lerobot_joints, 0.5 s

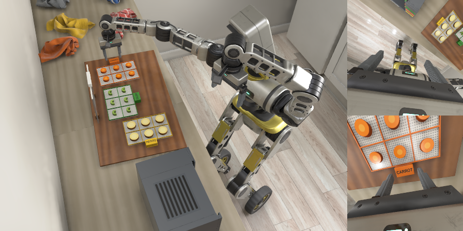R joints 96 79 -88 36 88 -97 69, 325 -709 55, 2 7 -100, 93 -38 0, 64. L joints 159 15 -114 66 -28 115 -129, 330 88 429, 0 0 -100, 0 -100 0, 110. Torso joints 336. Base. Camera 997 606 1330, -40 -48 -78, -77 64 0
{"right_j1.pos": 95.6, "right_j2.pos": 78.9, "right_j3.pos": -87.7, "right_j4.pos": 35.6, "right_j5.pos": 88.0, "right_j6.pos": -97.2, "right_j7.pos": 69.0, "right_grip.pos": 58, "left_j1.pos": 158.6, "left_j2.pos": 14.6, "left_j3.pos": -113.9, "left_j4.pos": 66.0, "left_j5.pos": -28.3, "left_j6.pos": 115.2, "left_j7.pos": -128.6, "left_grip.pos": 100, "t1.pos": 336.3, "forward.pos": 0.0, "left.pos": 0.0, "turn_left.pos": 0.0}

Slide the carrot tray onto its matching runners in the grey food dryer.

{"right_j1.pos": 89.5, "right_j2.pos": 80.2, "right_j3.pos": -88.0, "right_j4.pos": 37.9, "right_j5.pos": 92.5, "right_j6.pos": -92.3, "right_j7.pos": 69.9, "right_grip.pos": 58, "left_j1.pos": 158.6, "left_j2.pos": 14.6, "left_j3.pos": -113.9, "left_j4.pos": 66.1, "left_j5.pos": -28.3, "left_j6.pos": 115.2, "left_j7.pos": -128.6, "left_grip.pos": 100, "t1.pos": 336.3, "forward.pos": -0.2, "left.pos": 0.0, "turn_left.pos": 0.0}
